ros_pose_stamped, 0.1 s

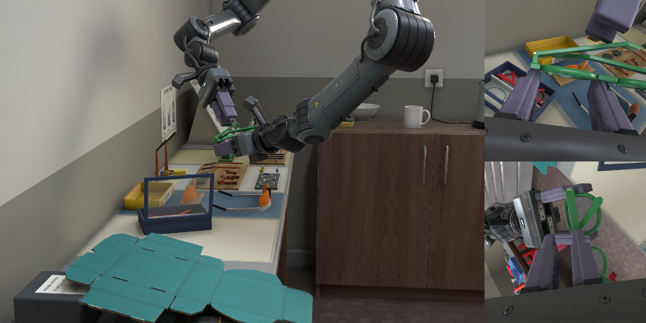R 306 13 1069, -26 71 -65, 32 -58 -75, 19. L 306 49 1004, 53 -80 -28, -82 -57 8, 55. Base. Camera 460 1645 1319, -11 -97 -21, -99 12 0
right_pose: {position: {x: 0.3061, y: 0.0134, z: 1.0691}, orientation: {x: -0.887, y: -0.203, z: 0.052, w: 0.412}}
right_gripper: {position: 0.0186}
left_pose: {position: {x: 0.3061, y: 0.0491, z: 1.0038}, orientation: {x: 0.721, y: -0.347, z: 0.515, w: 0.306}}
left_gripper: {position: 0.0547}
base: {forward: 0.0000, left: 0.0000, turn_left: 0.000}

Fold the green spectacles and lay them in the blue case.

right_pose: {position: {x: 0.2892, y: 0.0154, z: 1.0601}, orientation: {x: -0.886, y: -0.203, z: 0.053, w: 0.413}}
left_pose: {position: {x: 0.3061, y: 0.0492, z: 1.0039}, orientation: {x: 0.721, y: -0.347, z: 0.516, w: 0.306}}
left_gripper: {position: 0.0491}
base: {forward: 0.0000, left: -0.0002, turn_left: 0.000}
